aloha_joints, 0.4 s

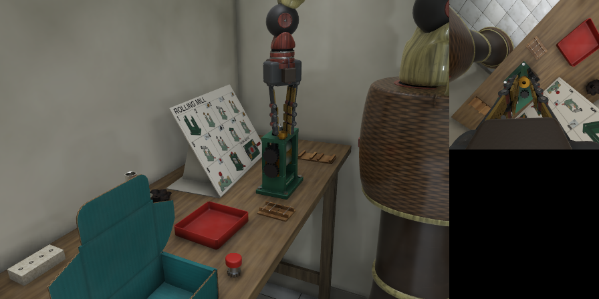R joints -33 9 33 117 1 21 -107, 371 226 211, -1 0 -100, 64 76 0, 26. Torso joints 391. Camera -4 1128 490, 50 -80 -33, -85 -52 -5
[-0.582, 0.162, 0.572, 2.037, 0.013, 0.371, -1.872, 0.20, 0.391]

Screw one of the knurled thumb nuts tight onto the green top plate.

[-0.586, 0.166, 0.573, 2.029, 0.005, 0.376, -0.920, 0.11, 0.391]
